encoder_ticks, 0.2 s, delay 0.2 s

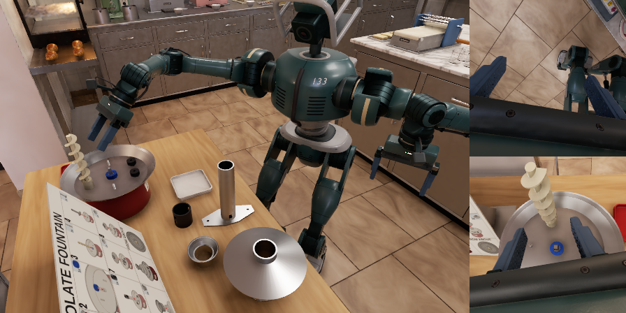R joints 107 53 -95 83 -113 67 48, 654 -365 236, 70 -17 -70, -23 -97 0, 62. L joints 147 93 -124 133 -76 108 -137, 279 359 151, 0 0 -100, 0 -100 0, 110. Torso joints 291. Base. Camera 1003 349 668, -66 -47 -58, -56 83 -2
3267,2647,970,2992,757,2816,2595,62,3721,3109,636,3565,1184,3278,493,110,291,0,0,2048

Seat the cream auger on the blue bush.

3298,2630,982,2964,748,2817,2578,62,3720,3109,636,3565,1183,3277,493,110,292,0,0,2048
